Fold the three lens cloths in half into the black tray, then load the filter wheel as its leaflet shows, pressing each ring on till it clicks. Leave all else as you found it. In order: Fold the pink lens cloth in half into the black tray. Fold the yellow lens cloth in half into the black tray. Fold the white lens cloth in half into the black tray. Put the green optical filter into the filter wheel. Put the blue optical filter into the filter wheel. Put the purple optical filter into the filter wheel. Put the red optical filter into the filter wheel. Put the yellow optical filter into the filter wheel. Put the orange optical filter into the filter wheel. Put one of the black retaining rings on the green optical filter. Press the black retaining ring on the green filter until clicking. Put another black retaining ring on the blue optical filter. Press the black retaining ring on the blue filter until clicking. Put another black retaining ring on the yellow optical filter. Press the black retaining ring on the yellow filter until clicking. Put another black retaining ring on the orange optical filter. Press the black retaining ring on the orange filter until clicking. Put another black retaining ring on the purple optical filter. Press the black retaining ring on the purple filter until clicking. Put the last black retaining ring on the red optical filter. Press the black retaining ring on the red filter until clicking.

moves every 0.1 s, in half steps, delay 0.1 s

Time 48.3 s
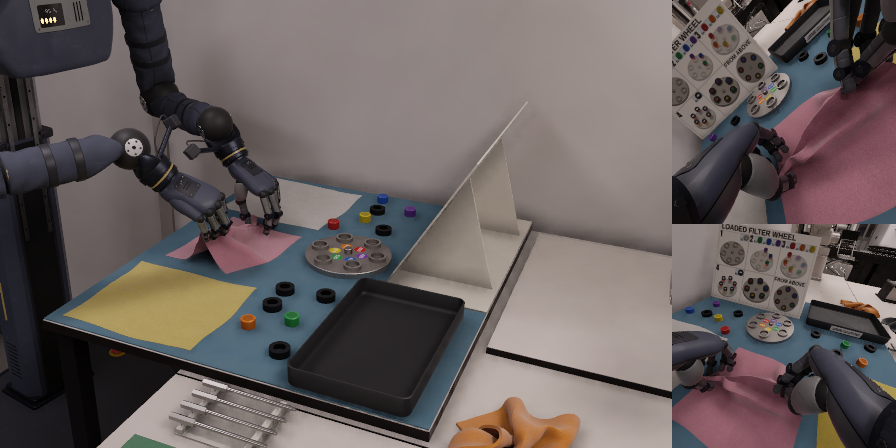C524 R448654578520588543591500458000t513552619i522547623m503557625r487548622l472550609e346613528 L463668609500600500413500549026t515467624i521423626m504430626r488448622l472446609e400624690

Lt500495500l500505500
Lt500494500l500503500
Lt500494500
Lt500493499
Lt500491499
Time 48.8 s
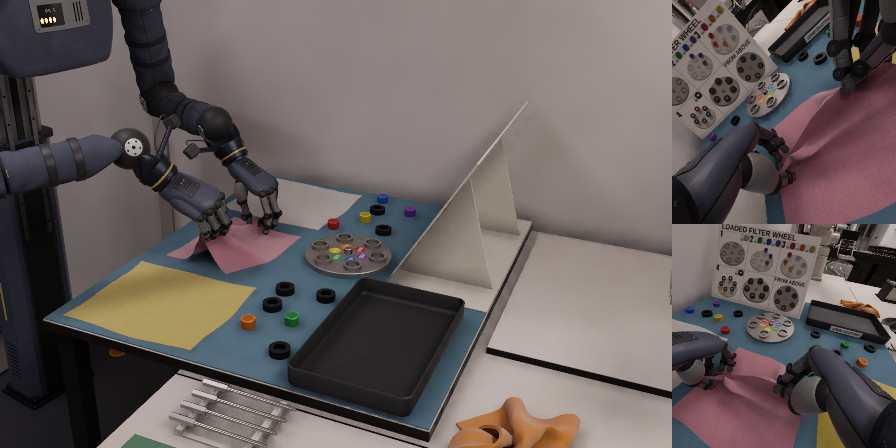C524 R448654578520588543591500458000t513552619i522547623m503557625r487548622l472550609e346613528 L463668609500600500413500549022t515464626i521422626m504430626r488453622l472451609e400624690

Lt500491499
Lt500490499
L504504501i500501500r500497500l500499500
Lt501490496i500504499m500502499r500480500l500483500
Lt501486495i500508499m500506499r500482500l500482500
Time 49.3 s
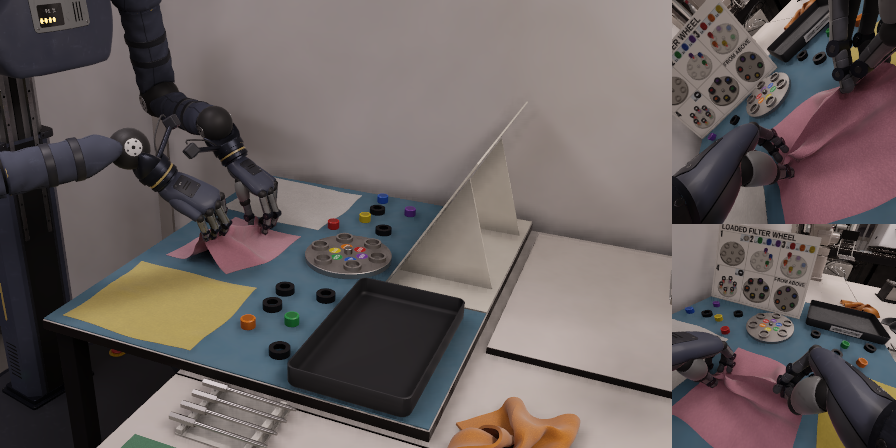C524 R448654578520588543591500458000t513552619i522547623m503557625r487548622l472550609e346613528 L463668609499600500413499549015t515458626i521424625m504431625r487447622l472447610e400624690

Lt501487495i500507499
L500504500
hold
hold
L499504502
hold
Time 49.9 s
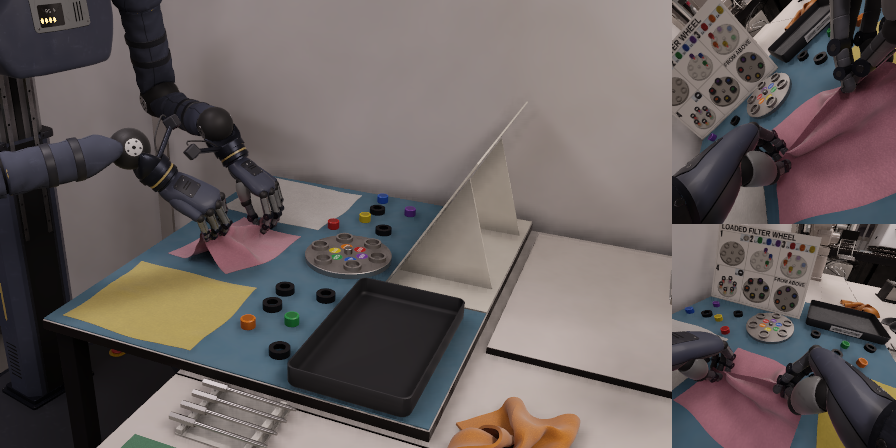C524 R448654578520588543591500458000t513552619i522547623m503557625r487548622l472550609e346613528 L463668609500600500413500549002t516449622i521430625m504434625r488435622l472433609e400624690

L499506502
hold
hold
L499504502
hold
L499506502
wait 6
L499504502
hold
L499506502
hold
hold
hold
hold
hold
L499504502
hold
L499506502
hold
hold
hold
L499502502500498503500
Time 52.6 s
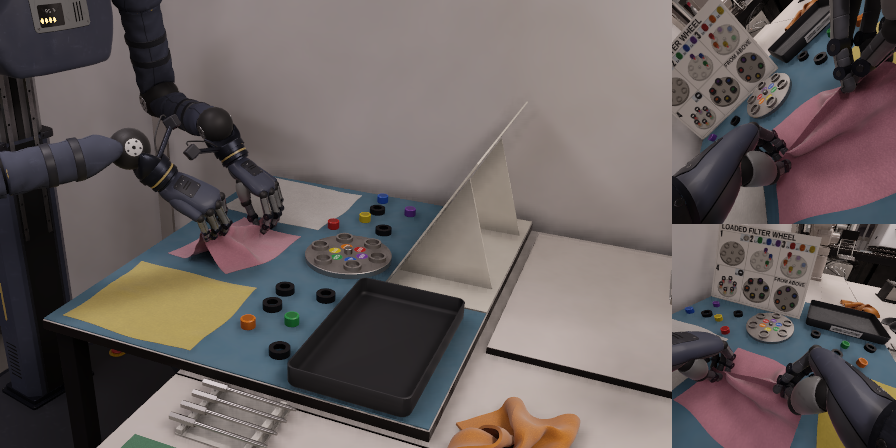C524 R448654578520588543591500458000t513552619i522547623m503557625r487548622l472550609e346613528 L463668609500600500413500549002t516449622i521430625m504434625r488435622l472433609e400624690

L499498502
R500500500497500500500 L499494502497498503500t500496499
L499488502496498502500
R502498501 L500484500496498502500
L500482500495498503500
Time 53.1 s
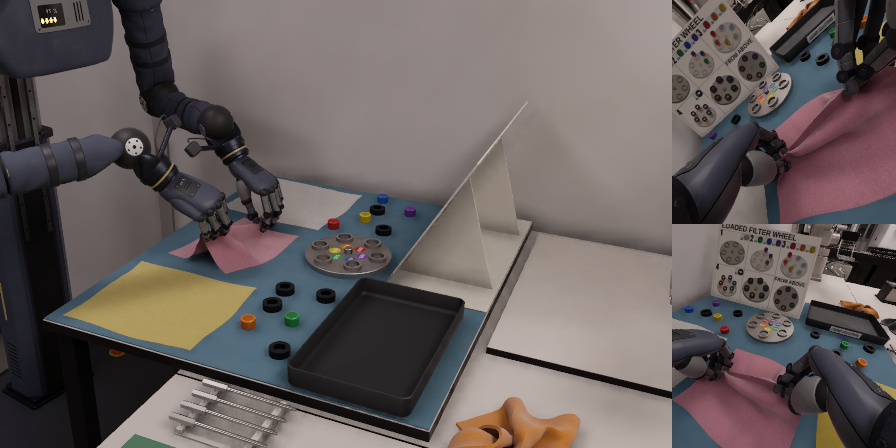C524 R448654578520589542591500458000t513552619i522547623m503557625r487548622l472550609e346613528 L463667609499600498412500547001t516448622i521430625m504434625r488435622l472433609e399624690

R500498500497500500500 L500480500495496503500
R500498500496500502500 L502478501495496503500
L500474500493496505500
R502496501499500502500 L500470500493496505500
R502494501496500502500 L500468500492494503500
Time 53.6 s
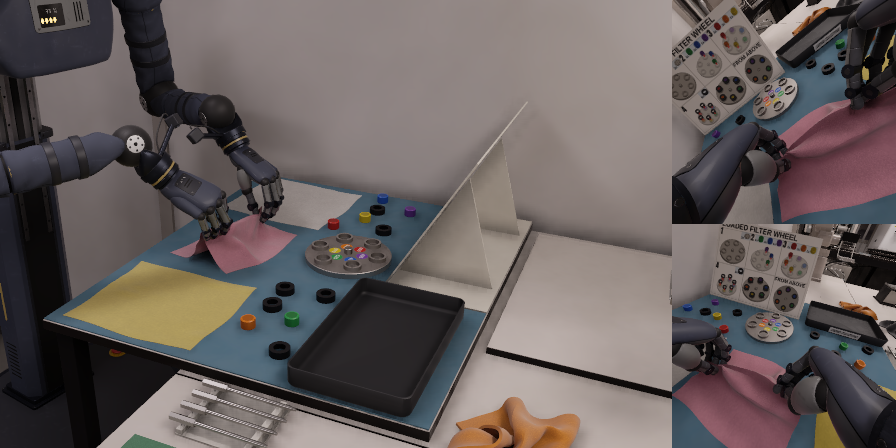C524 R448654578519590540591500458000t513552619i522547623m503557625r487548622l472550609e347613528 L463661609495600492410499544000t516448622i521430625m504434625r488435622l472433609e400623691

R502494501496500502500 L502468501490494505500
R500492500496500502500 L500468503490496505500
R500488500495500503500 L500468503493500505500
R500482500495500503500 L502468501495500503500
R500478500495500503500 L502468501493500502500
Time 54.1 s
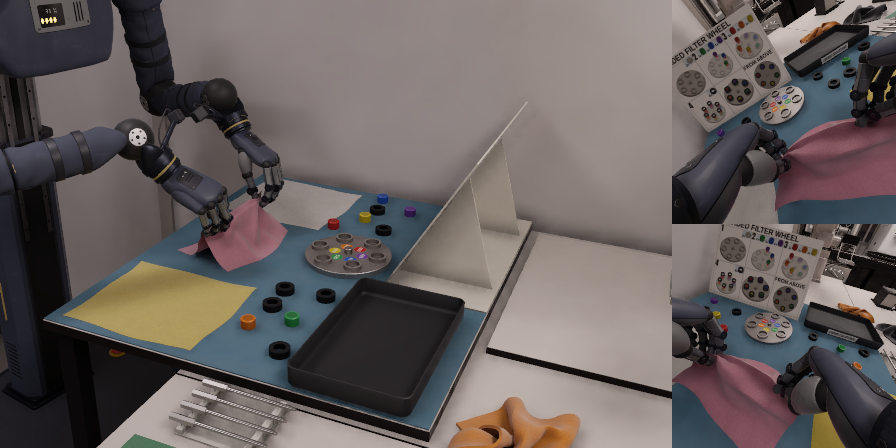C524 R449651578517592536591500458000t513552619i522547623m503557625r487548622l472550609e349613528 L463652609492599485409499542000t516448622i521430625m504434625r488435622l472433609e400623692

R500476500496500502500e514492491 L500472500492500503500
R502476501496500502500 L500476500495500503500
R500478500496500502500 L500478500495500503500
R500478500 L502480501
R500482500499500502500 L502484501496500502500
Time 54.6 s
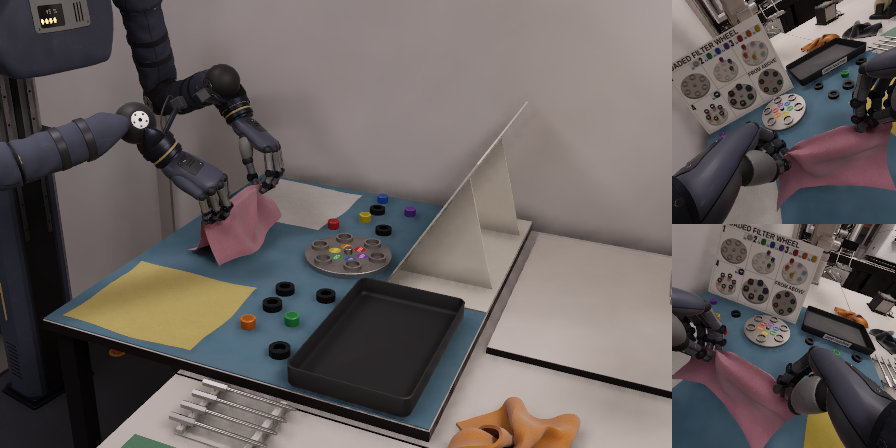C524 R449645578515593533591500458000t513552619i522547623m503557625r487548622l472550609e352611527 L463645609489597479409499542000t516448622i521430625m504434625r488435622l472433609e402623692

R500486503497500503500 L500486500
R500488503 L500490500499500502500
R500488500 L500492500499500502500
L500494500
R500498500498500499500
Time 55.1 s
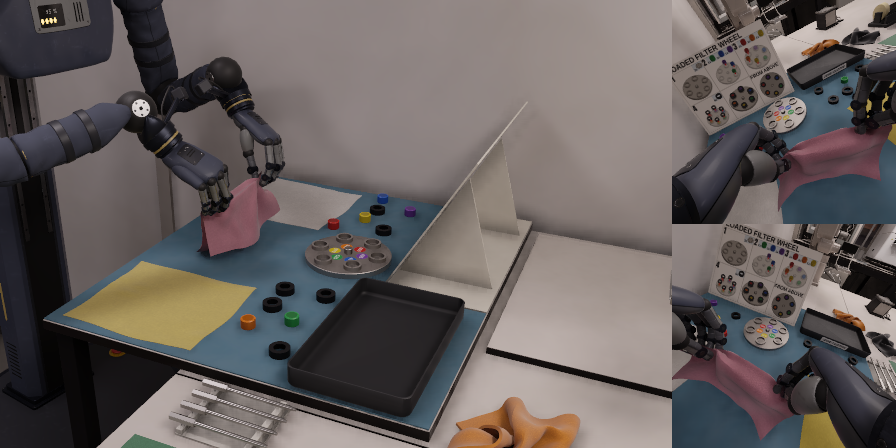C524 R449642578514594531591500458000t513552619i522547623m503557625r487548622l472550609e354611527 L463642609488597477409499542000t516448622i521430625m504434625r488435622l472433609e403623692

R500500500
hold
hold
hold
hold
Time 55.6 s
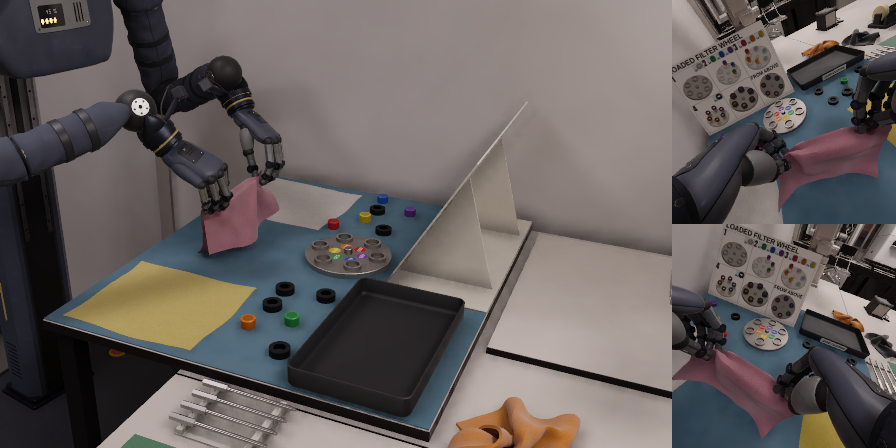C524 R449642578515594531591500458000t513552619i522547623m503557625r487548622l472550609e354611527 L463642609488597477409499542000t516448622i521430625m504434625r488435622l472433609e403623692

hold
hold
hold
hold
R501494496 L501494496498500499500
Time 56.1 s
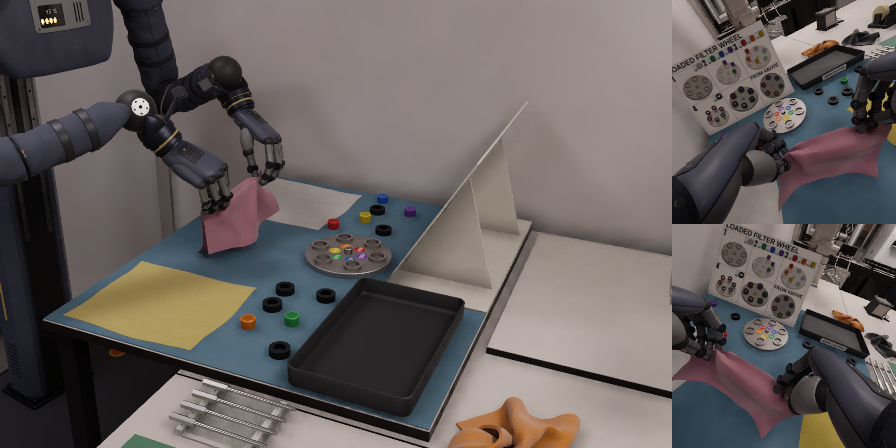C524 R449642578515594531591500458000t513552619i522547623m503557625r487548622l472550609e354611527 L463642609488597477409499542000t516448622i521430625m504434625r488435622l472433609e403623692

R504486490 L504486490
R505480486498498499500 L505480486
R505478483 L505478483498500499500
R504476480500500497500 L504474480
R505472476 L505472476496500499500
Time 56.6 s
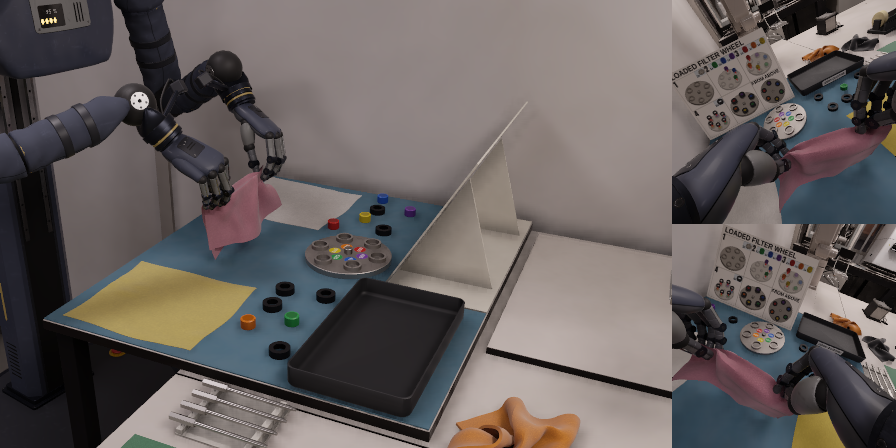C524 R450637574516594530591498458000t513552619i522547623m503557625r487548622l472550609e354609524 L464637605489597476409500542000t516448622i521430625m504434625r488435622l472433609e406624688

R507474471500500497500 L507474471
R506476466497498497500 L506478466497498497500
R507482458497500497500 L507482458498498496500
R507486453498500496500e487478473 L504486453498500496500
R504490447497500495500 L504488447497500495500
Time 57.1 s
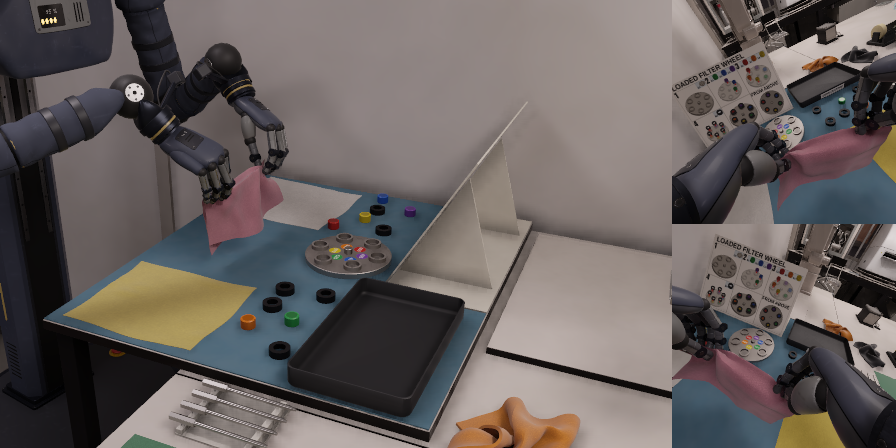C524 R452631564518594529591495459000t513552619i522547623m503557625r487548622l472550609e353604518 L466631595492596474409504541000t516448622i521430625m504434625r488435622l472433609e410625678

R502490440495500496500 L503488442497500495500e528498466
R500490436495500496500 L500490436497500495500e541496469
R503490433497500495500 L501492435495500496500e545492470
R500492433497498495500 L498492432495498496500e540492466
R497492431497498495500 L496492432497498495500e540488463
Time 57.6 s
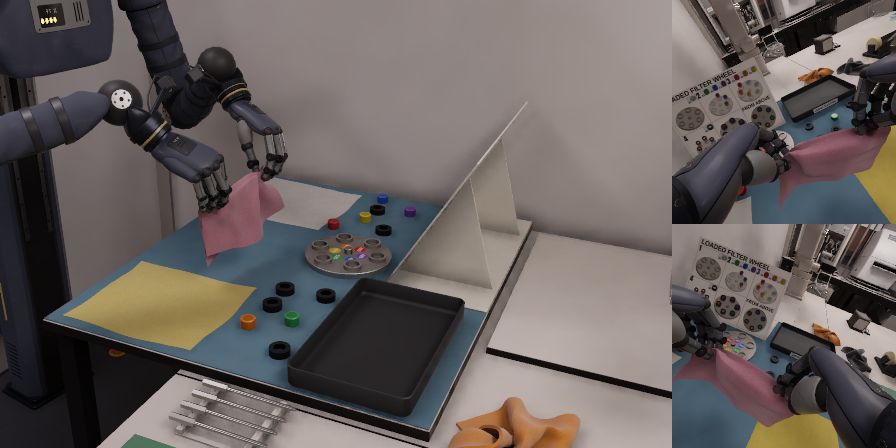C524 R452628545523594525591489460000t513552619i522547623m503557625r487548622l472550609e346598511 L466629576497595470409510540000t516448622i521430625m504434625r488435622l472433609e420624669

R494494431497500495500 L493494432497500495500e545484467
R493494435495500496500 L493494435497500495500e546482469
R493496441497500497500 L495496442e533486465
R495496445497500497500 L494496447497500497500e525488463
R494498449 L493498451497500497500e526486470
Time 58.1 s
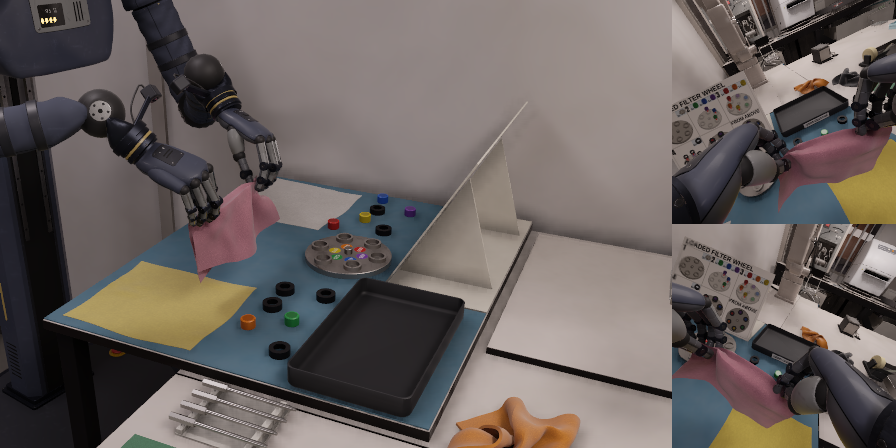C524 R451627530525594523591485460000t513552619i522547623m503557625r487548622l472550609e339592505 L465628561500595469409513540000t516448622i521430625m504434625r488435622l472433609e429620659

R493498457498500496500 L493498457497500497500e530482475
R493500462 L495498463e531482480
R494500471498500499500 L495500469498500499500e530482484
R497500473 L496500475498500499500e524484484
R497500476498500499500 L496500478498500499500e516488485
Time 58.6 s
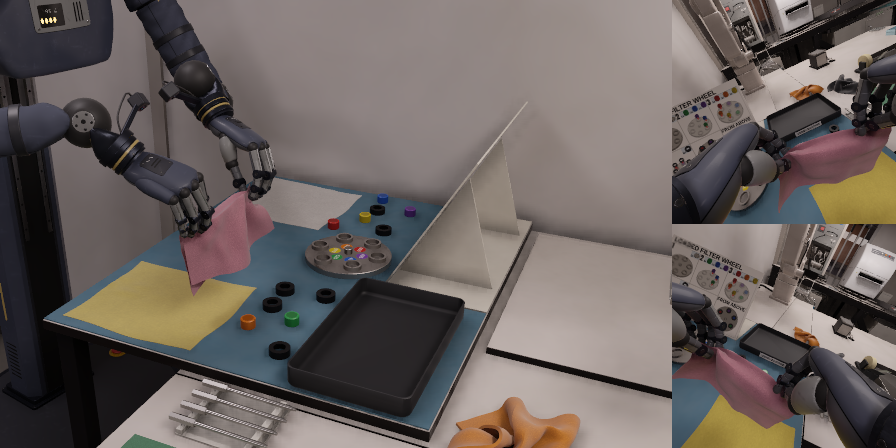C524 R450627520527594522590483460000t513552619i522547623m503557625r487548622l472550609e335589503 L464628551502594467409516539000t516448622i521430625m504434625r488435622l472433609e437615653

R496500486 L496500486e508494491
hold
hold
hold
hold
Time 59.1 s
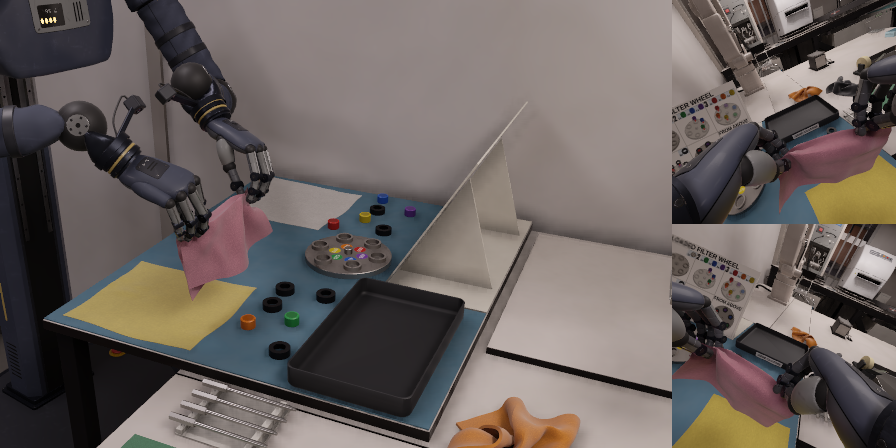C524 R449627519528594522590483460000t513552619i522547623m503557625r487548622l472550609e334588502 L463628550502594467409516539000t516448622i521430625m504434625r488435622l472433609e438615652

hold
hold
B502500502
B512500514
B527501532
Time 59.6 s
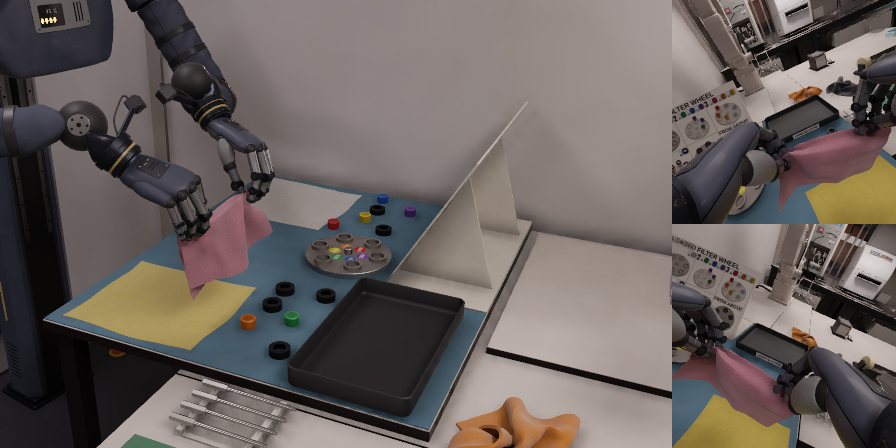C524 R451627519528594522591482462000t513552619i522547623m503557625r487548622l472550609e338588501 L465627551503594467409517538000t516448622i521430625m504434625r488435622l472433609e439615652

R510504498 L508504499 B541502549
B548502556
R510504501 B547502554
B537502544
B521501526
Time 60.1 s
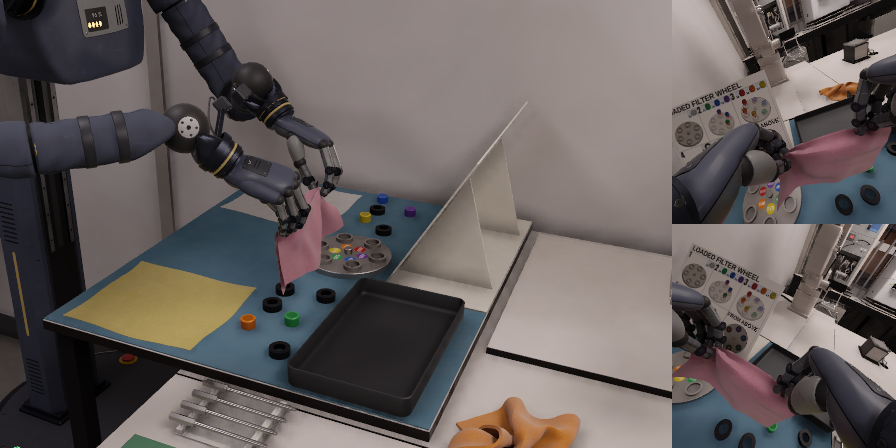C524 R492628529522594527596483479000t513553619i522547623m503557625r487548622l472550609e381588490 L499629562508594468403515521000t516448622i521430625m504434625r488435622l472433609e453615658

R487492502 B511500502
R484492500 L486492501500500497500 B516500480
R491496495 B530499461
R506508490 L506506490 B542498448
B546498443
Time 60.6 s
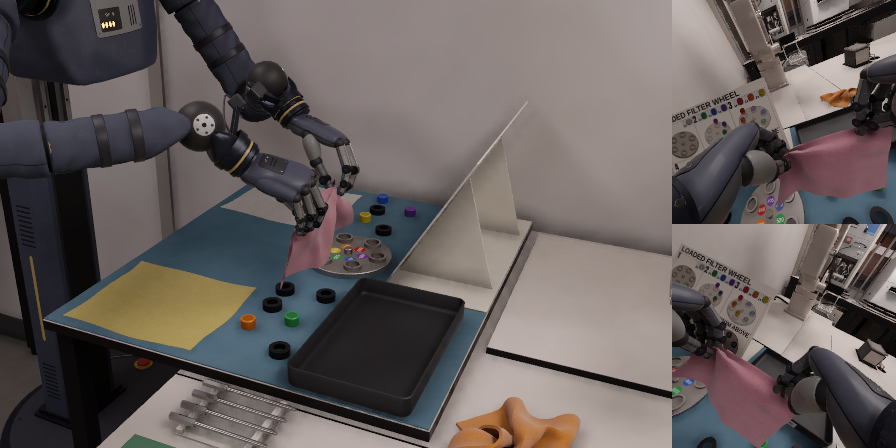C524 R493627514525594524594482471000t513553619i522547623m503557625r487548622l472550609e382588484 L504627547507594467406517529000t516448622i521430625m504434625r488435622l472433609e468615645

B543498449
B532499461
B516500480
R495492509 L495494509
R499494510 L499496510
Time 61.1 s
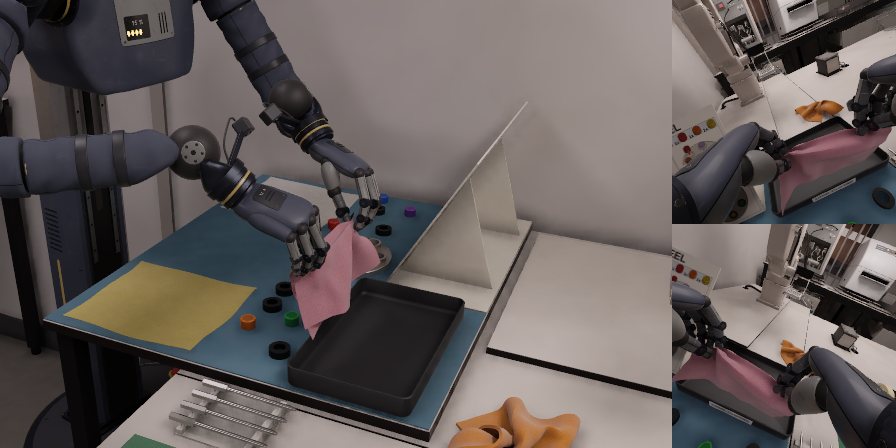C524 R494627494528594522590483460000t513552619i522547623m503557626r487548622l472550609e379588478 L508628525503594467410516540000t516448622i521430625m504434625r488435622l472433609e483615628

hold
hold
hold
hold
hold
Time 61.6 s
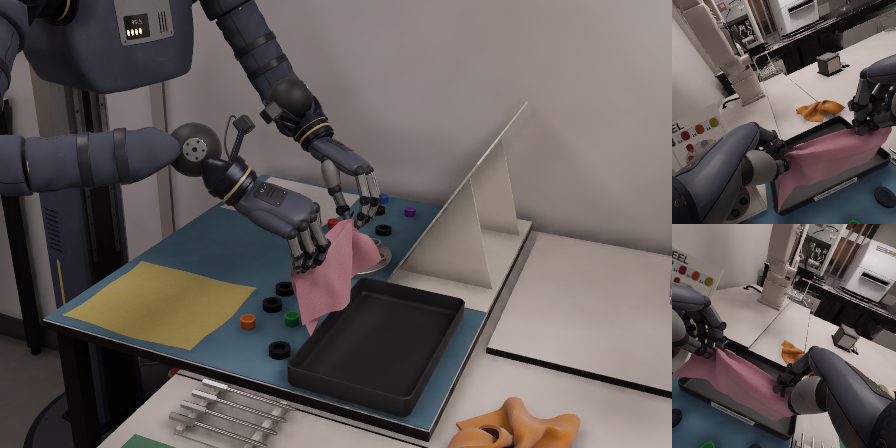C524 R494627495527594522590483461000t513552619i522547623m503557626r487548622l472550609e379588478 L508628526503594467409516539000t516448622i521430625m504434625r488435622l472433609e483615629

hold
hold
hold
hold
hold
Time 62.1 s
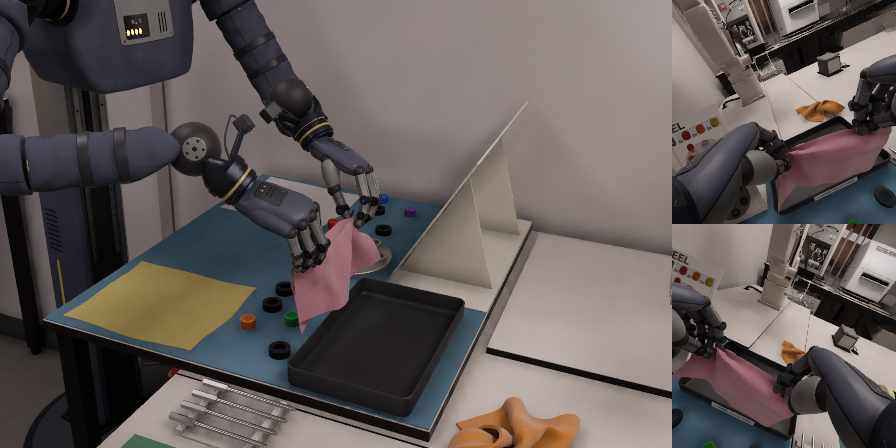C524 R494627495527594522590483461000t513552619i522547623m503557626r487548622l472550609e379588478 L508628526503594467409516539000t516448622i521430625m504434625r488435622l472433609e483615629

hold
hold
hold
hold
hold
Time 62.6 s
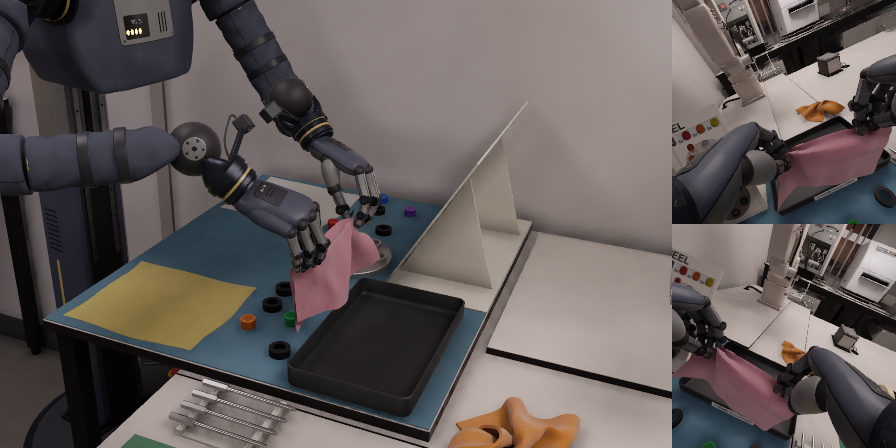C524 R494627495527594522590483461000t513552619i522547623m503557626r487548622l472550609e379588478 L508628526503594467409516539000t516448622i521430625m504434625r488435622l472433609e483615629

hold
hold
hold
hold
hold
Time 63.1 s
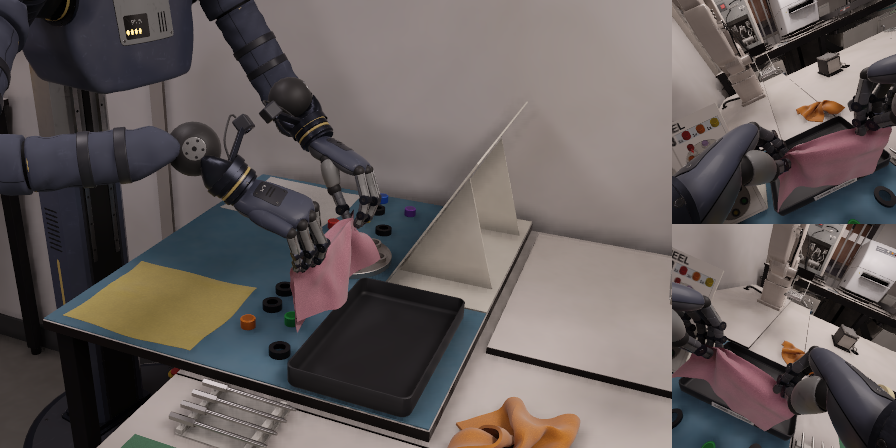C524 R494627495527594522590483461000t513552619i522547623m503557626r487548622l472550609e379588478 L508628526503594467409516539000t516448622i521430625m504434625r488435622l472433609e483615629

hold
hold
R505500497 L505500497
R511500494 L511500494
R515500492 L515500492
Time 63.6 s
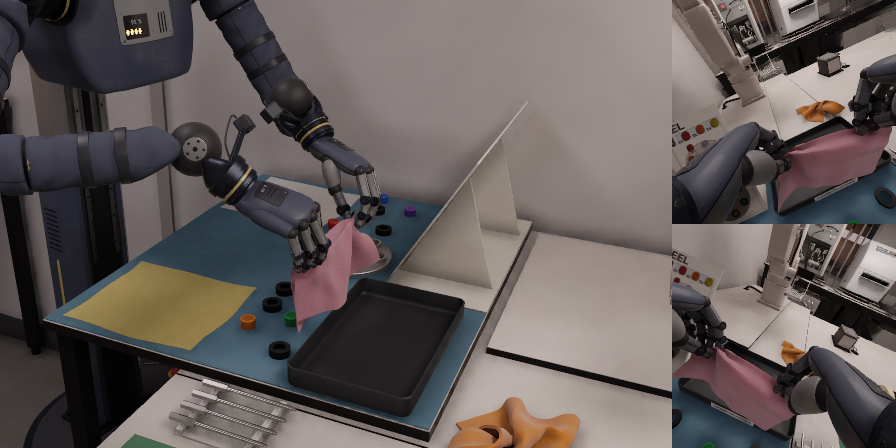C524 R495627494528594522590483461000t513552619i522547623m503557626r487548622l472550609e380588478 L509628526503594467410517539000t516448622i521430625m504434625r488435622l472433609e483614628

R516500490 L517500493
R518500492498500499500 L518498492500500497500
R518500492 L518498489
R519500490 L519500487
R522500487500500497500 L521502489498500499500
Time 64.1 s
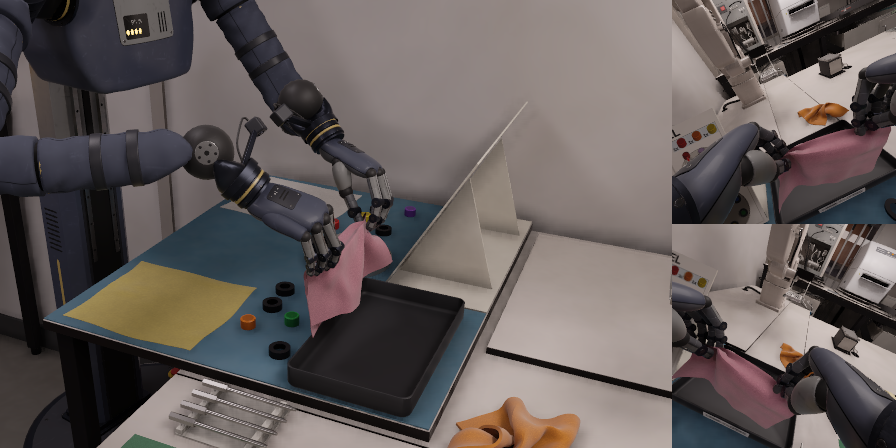C524 R501627492528594521590482461000t513552619i522547623m503557626r487548622l472550609e385589479 L514628523504594467410518539000t516448622i521430625m504434625r488435622l472433609e484613626

R525502487 L526502488
R527502487 L527500487500500497500
R529502485498500499500 L529500485
R530504484 L529504485500500497500
R531504482498500499500 L530504484
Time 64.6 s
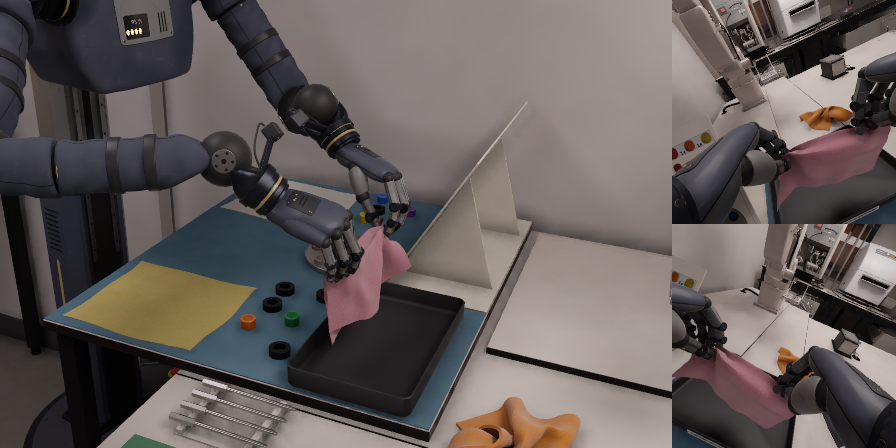C524 R507628488529593521590481461000t513552619i522547623m503557626r487548622l472550609e391589480 L521628519506594467410519539000t516448622i521430625m504434625r488435622l472433609e487611623

R533502484498500496500 L531502482500498497500
R533504484 L533502484500498497500
R534506482 L534504482498500496500e513486488
R534506482497500497500 L534506485e515484489
R536508484 L534506485498500496500
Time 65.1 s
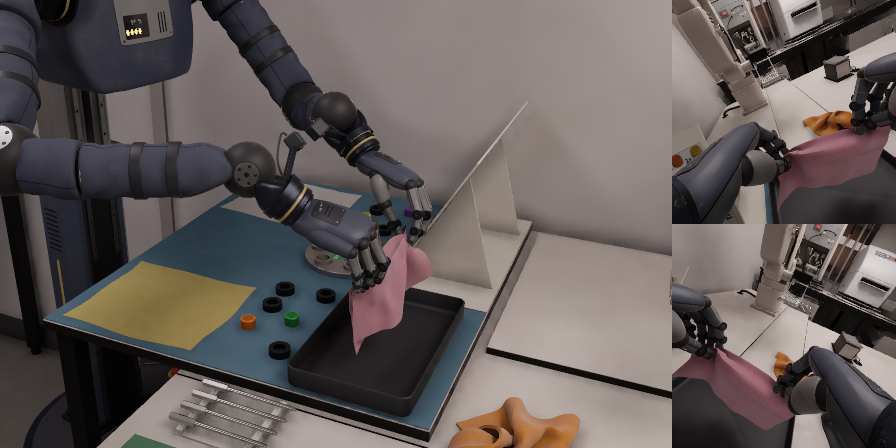C524 R517629483531593520590478462000t513552619i522547623m503557626r487548622l472550609e399588482 L530630515508594466410522539000t516448622i521430625m504434625r488435622l472433609e489607619

R536512484498502496500 L536510484498500496500
R536516484 L536514484498500496500
R536520484498500496500 L536520484498500496500
R534522485497500495500 L534524485498500496500
R526526488497500495500 L528524490497500495500
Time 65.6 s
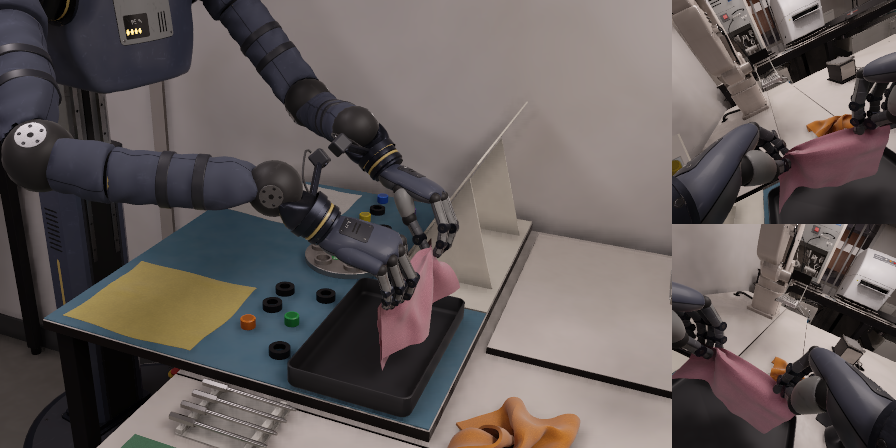C524 R526634479534592519589475462000t513553619i522547623m503557626r487548622l472550609e409589486 L540634510511593465411525539000t516448622i521430625m504434625r488435622l472433609e491604614

R519526493498500496500 L518524495
R507524498 L507526498
R497522500 L497524500
R492522503 L492522503498498499500
R489520506 L488520505
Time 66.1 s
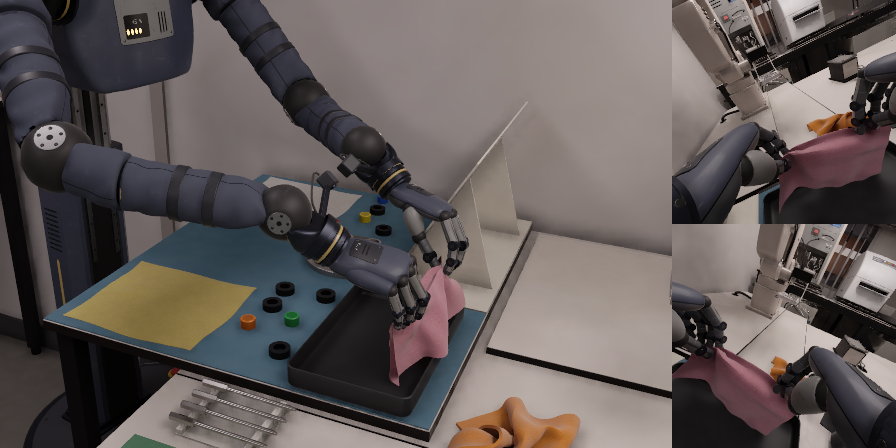C524 R528640478536591518588473462000t513553619i522547623m503557626r487548622l472550609e411590489 L542641510513592464412527538000t516448622i521430625m504434625r488435622l472433609e489605614

R489520506 L488518505500500500500
R488518505 L488516505
R488516505 L489514506
R488512505 L489514506
R488510505 L489514506
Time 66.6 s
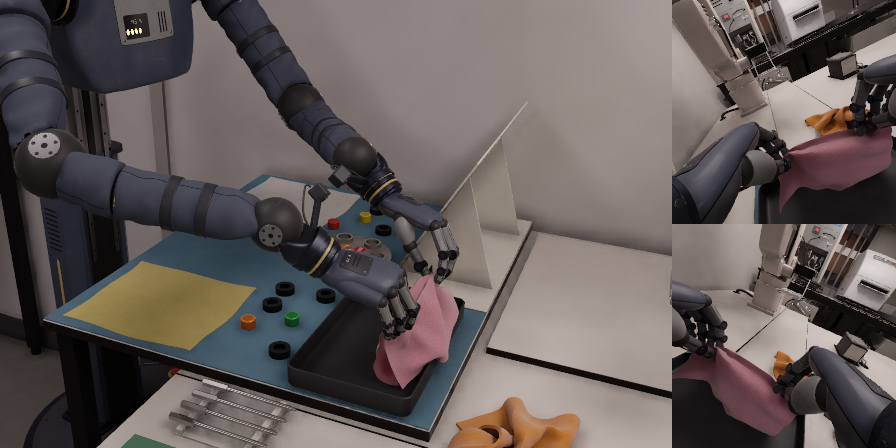C524 R525645480536591518588473462000t513553619i522547623m503557626r487548622l472550609e408593489 L539645511513592464412527538000t516448622i521430625m504434625r488435622l472433609e487608615

R488510505 L488512505502500501500
R489510504502500501500 L488508505
R489508504e492498493 L489506504
R490508505 L490506505
R492506503 L490508505e502502507
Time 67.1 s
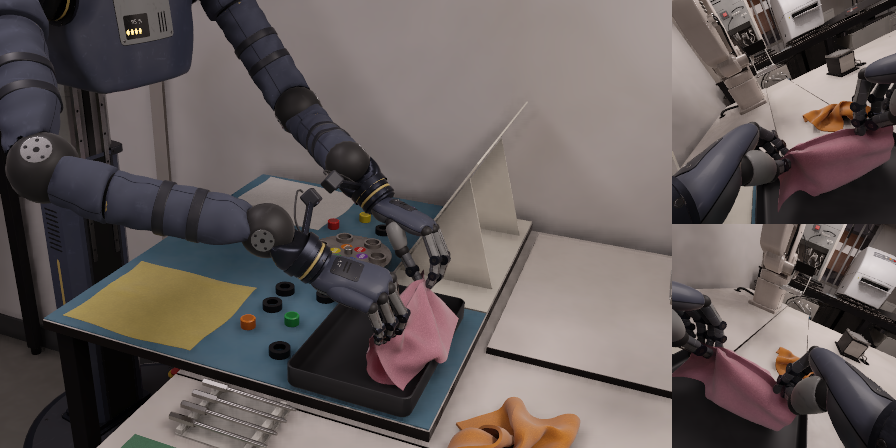C524 R522648481536592519588473462000t513553619i522547623m503557626r487548622l472550609e406594488 L536647512513593465412527538000t516448622i521430625m504434625r488435622l472433609e485610617

R492504503 L492506503
R492504503499500502500 L493504505
R492504503 L492504503500500503500
R493504505 L495504503
L496500502
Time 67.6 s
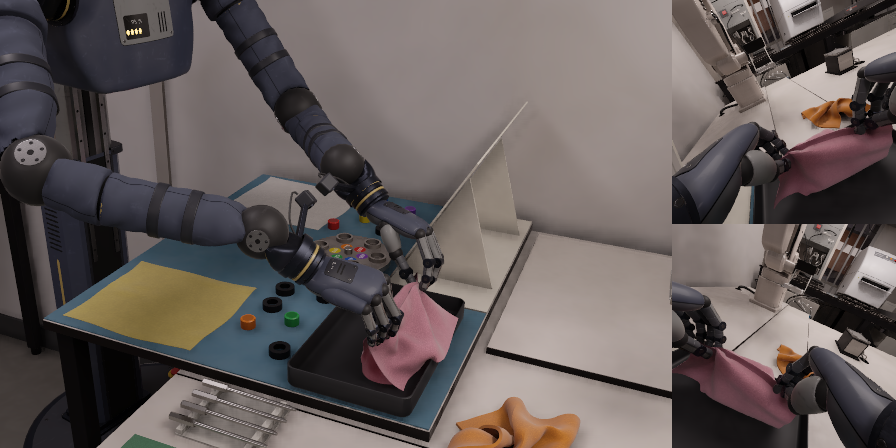C524 R520649482535592518589474462000t513553619i522547623m503557626r487548622l472550609e404595488 L534649513512593465411526538000t516448622i521430625m504434625r488435622l472433609e485610618

L499500502
R500500500
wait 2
R496500502 L496500502500500497500
R493500502500500497500 L493500502498500496500
R490500505498500496500 L490500505498500496500
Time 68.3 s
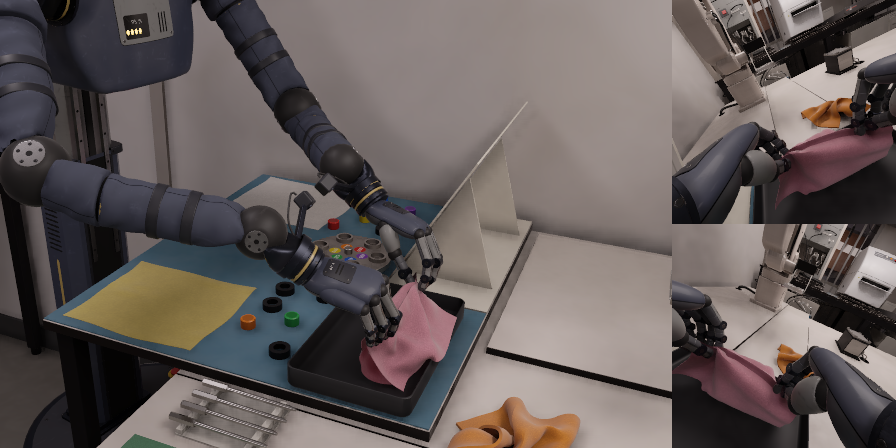C524 R520649482535592518589474462000t513553619i522547623m503557626r487548622l472550609e402595488 L533649513513593465412527538000t516448622i521430625m504434625r488435622l472433609e484611619

R489500506497500495500 L489500506498500496500
R486500507497500492500 L486502507498500493500
R483502507497500492500 L483504507497500492500
R479506508497500492500 L479504508495500490500
R478506510496500489500 L478504510494500489500
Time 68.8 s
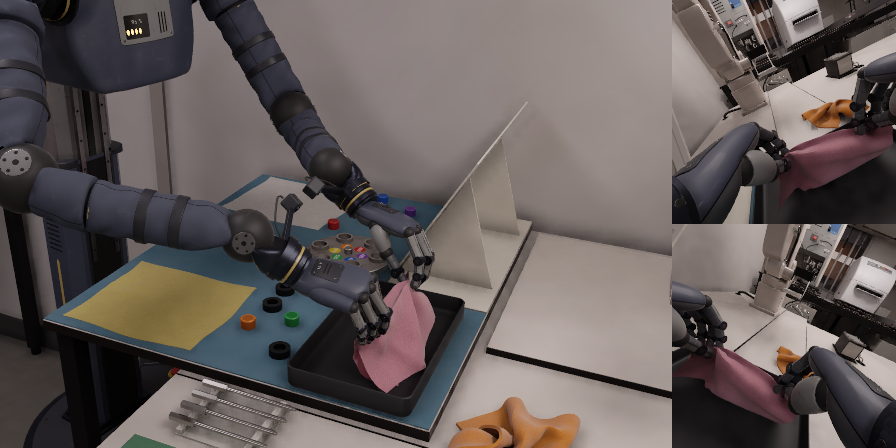C524 R516649484541590516587467463000t513553619i522547623m503557626r487548622l472550609e396599490 L530649515518591463413533538000t516448622i521430625m504434625r488435622l472433609e481614622

R477506511495500488500 L477508511495500488500
R474508512495500488500 L475508510495500488500
R475510510496500489500 L475510510495500490500
R478514510495500490500 L475514510495500490500
R479516508497500492500 L479516508497500492500
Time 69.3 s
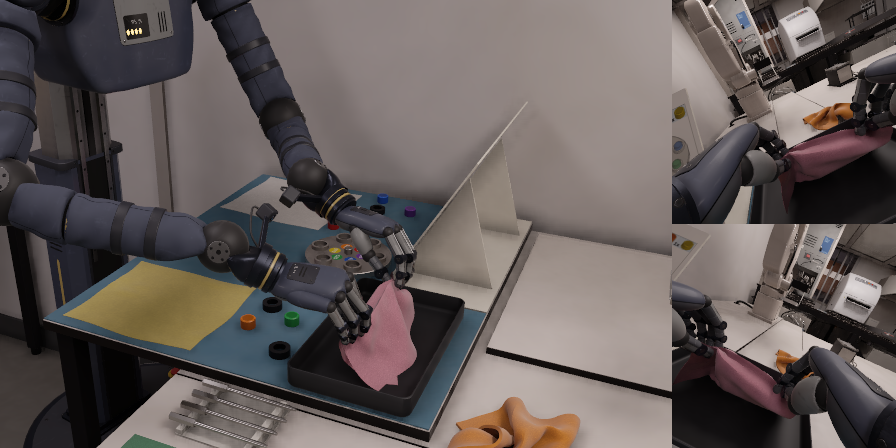C524 R510651486550586512583457464000t513553619i522547623m503557626r487548622l472550609e387606494 L524651517527587458417543536000t516447622i521430625m504434625r488435622l472433609e475618627

R481516510497500492500 L482516508497500492500
R486514507 L486514507497500495500
R489514506498500496500 L488514505498500496500
R492510503498500496500 L489510504498500496500
R492510503498500496500 L492510503
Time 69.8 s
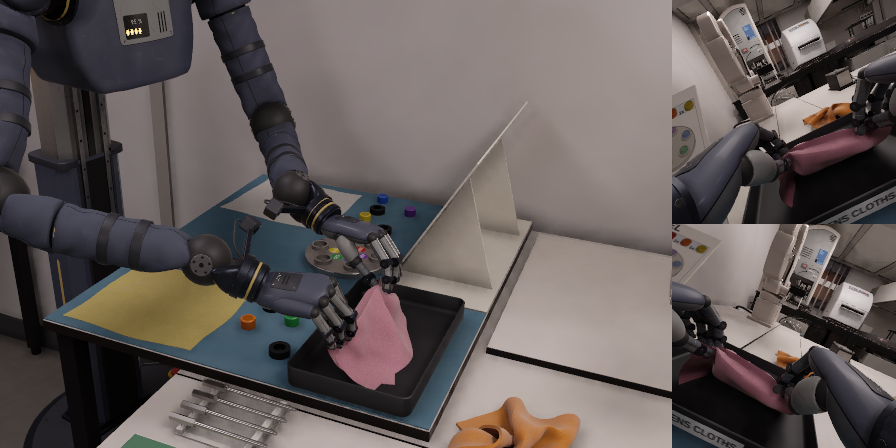C524 R506655488555583510580451465000t513553619i522547623m503557626r487548622l472550609e383610498 L520655519532584456420549535000t516447622i521430625m504434625r488435622l472433609e470621629

L496504502498500499500
hold
hold
hold
L502500501500500497500
L502498501498500496500
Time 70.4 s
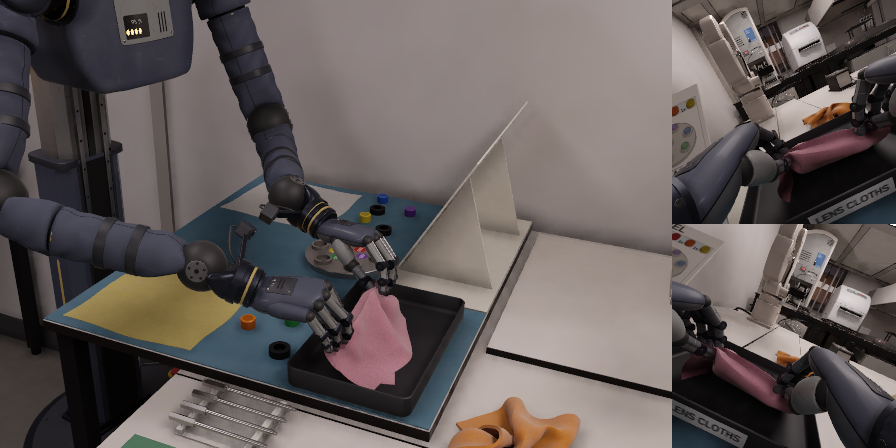C524 R506656488556582510579450465000t513553619i522547623m503557626r487548622l472550609e382611499 L519656519533583456420550534000t516447622i521430625m504434625r488435622l472433609e470621629

R502498501 L500496500497500495500e506498502
L501494498497500492500e504498501
R501496498 L503492500496500489500
R501496498 L503490500494500489500
R501496498 L503490500495500488500
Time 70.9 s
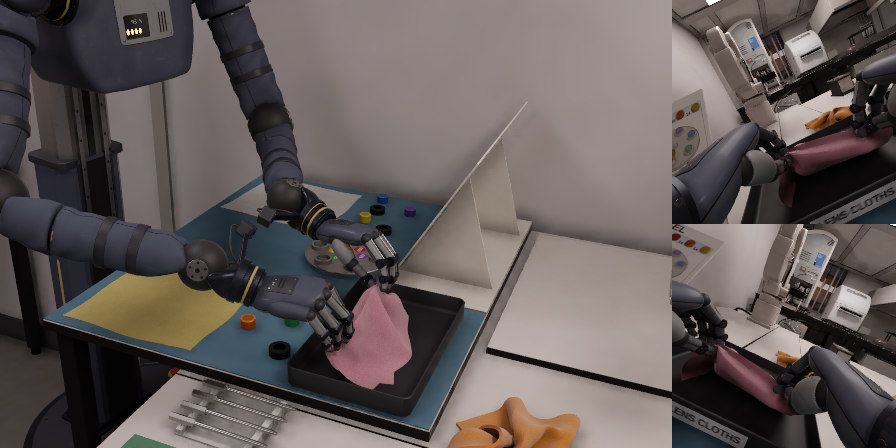C524 R506655488556582510579450465000t513553619i522547623m503557626r487548622l472550609e382610499 L520654519539579453424557533000t516447622i521430625m504434625r488435622l472433609e470621630

L503490500493500486500
R501498498 L503490497493500486500
R501498498 L501492498495500488500
L501492498495500490500
R502498501 L501492498495500490500
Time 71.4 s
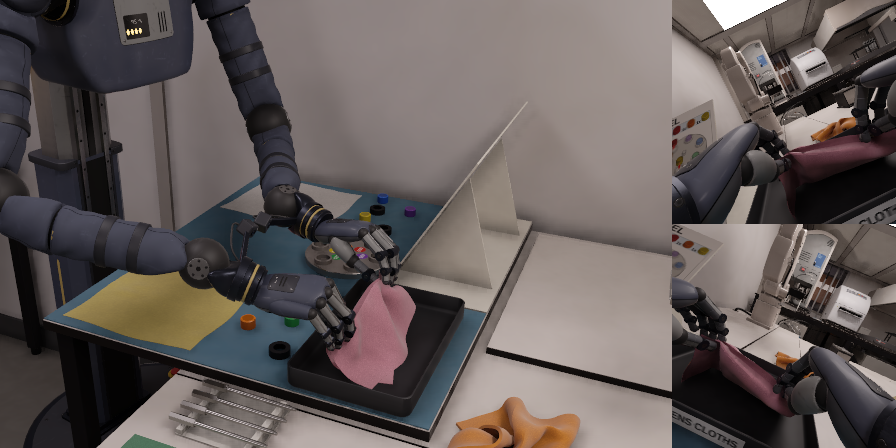C524 R506655488556582510579450465000t513553619i522547623m503557626r487548622l472550609e383610498 L521652519548572449432567530000t516447622i521430625m504434625r488435622l472433609e469621630

L503494500497500492500
hold
L502498501498500499500
hold
hold
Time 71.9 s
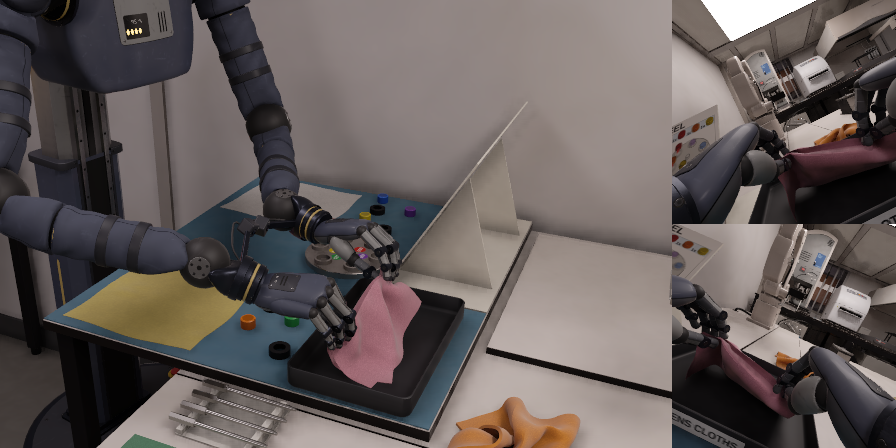C524 R507655488556582510579450465000t513553619i522547623m503557626r487548622l472550609e383610498 L521650518551568448435571528000t516448622i521430625m504434625r488435622l472433609e469621630

hold
hold
hold
hold
hold
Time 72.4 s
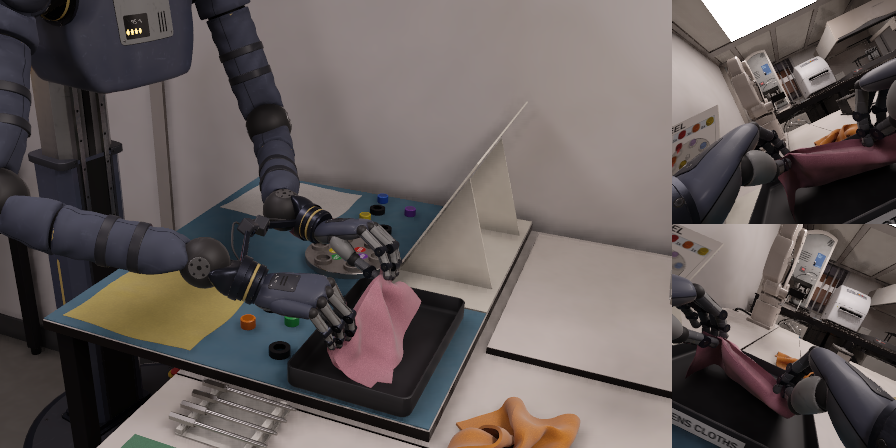C524 R507655488556582510579450465000t513553619i522547623m503557626r487548622l472550609e383610498 L521650518551568448435570528000t516448622i521430625m504434625r488435622l472433609e469621630

hold
L497500500
L496500502
R497500500 L492500503
L490500505
